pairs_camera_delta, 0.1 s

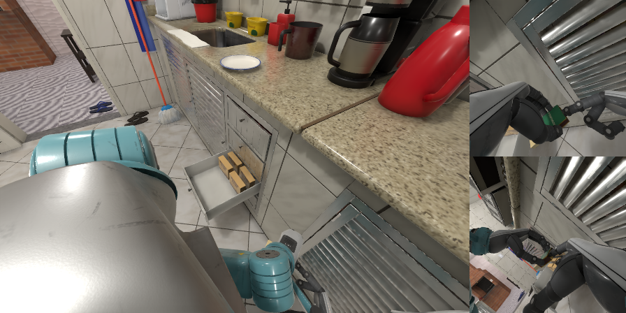R 139 337 426, -88 -40 27, 48 -66 59, 70, tips 15 -12 123, 21 105 124, 5 40 64. L 147 277 457, 9 71 70, -55 62 -56, 31, tips 17 -22 124, 21 -68 125, 4 -68 125. Camera 829, 0 -67 -74

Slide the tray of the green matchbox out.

R: position x=+32 y=+16 z=-15 rotation rx=+0.1 ry=+0.1 rz=+0.1 grip=+1 thumb thumb_x=+0 thumb_y=+0 thumb_z=+0 index index_x=+0 index_y=+0 index_z=+0 middle middle_x=+0 middle_y=+0 middle_z=+0 | L: position x=-2 y=-2 z=+4 rotation rx=+0.0 ry=-0.1 rz=+0.0 grip=-15 thumb thumb_x=+0 thumb_y=-16 thumb_z=-3 index index_x=-1 index_y=+9 index_z=-2 middle middle_x=+0 middle_y=+5 middle_z=-2
